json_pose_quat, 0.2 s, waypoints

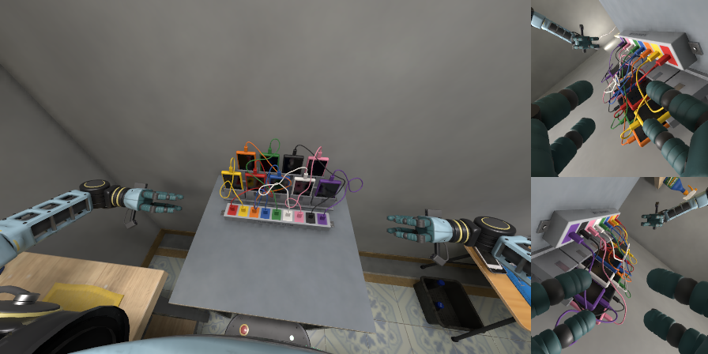R 410 -311 149, 9 97 -21, -58 22 78, 37, tips 19 -27 111, 19 27 111, -19 27 111, -19 -27 111. L 404 332 151, 11 -97 -21, 58 24 -78, 42, tips 19 29 131, 19 -29 131, -19 -30 131, -19 29 131. Base. Camera 131 10 622, 66 8 -75, 13 -99 0
{"right": {"position": [0.410, -0.311, 0.149], "rotation": [0.226, -0.212, 0.748, 0.587], "gripper": 0.037, "thumb": [0.019, -0.027, 0.111], "index": [0.019, 0.027, 0.111], "middle": [-0.019, 0.027, 0.111], "ring": [-0.019, -0.027, 0.111]}, "left": {"position": [0.404, 0.332, 0.151], "rotation": [0.234, 0.204, 0.752, -0.582], "gripper": 0.042, "thumb": [0.019, 0.029, 0.131], "index": [0.019, -0.029, 0.131], "middle": [-0.019, -0.030, 0.131], "ring": [-0.019, 0.029, 0.131]}, "base": [0.000, 0.000, 0.000]}

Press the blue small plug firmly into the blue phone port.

{"left": {"position": [0.404, 0.331, 0.151], "gripper": 0.043, "index": [0.019, -0.030, 0.131], "ring": [-0.019, 0.030, 0.131]}}
